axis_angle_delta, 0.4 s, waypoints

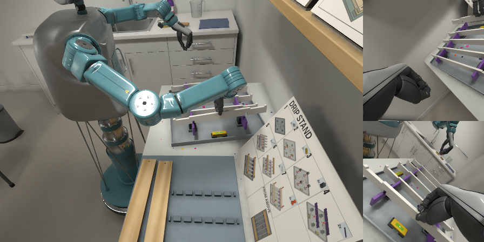R 520 -324 126, 1 -1 -100, 10 100 -1, 3, tips 14 37 125, 21 55 124, 4 55 126. L 483 159 212, 0 0 -100, -95 32 0, 0, tips 14 -42 123, 21 -50 125, 4 -49 124. Base. Camera 282 -989 675, 9 76 -65, 98 -19 -8

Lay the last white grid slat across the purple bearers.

right position: 0.0 0.0 -0.3; rotation: -0.30 -0.82 -0.49 0.1; gripper: 0.0; thumb: 0.1 1.4 -0.4; index: -0.1 -0.6 -0.3; middle: 0.1 -0.5 -0.3
left position: 0.0 0.0 0.0; thumb: 0.2 -1.1 -0.4; index: -0.1 0.8 -0.3; middle: 0.0 0.3 -0.1
